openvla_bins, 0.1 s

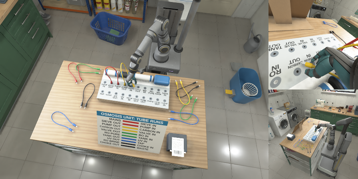R -8 -37 1278, 36 61 71, -86 50 0, 18, tips 13 18 104, 13 60 106, 5 37 62. Base. Camera 1191, 2 -45 -89

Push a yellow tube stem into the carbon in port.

128 128 128 128 128 128 50 128 130 128 128 126 128 128 128 128 128 128 128
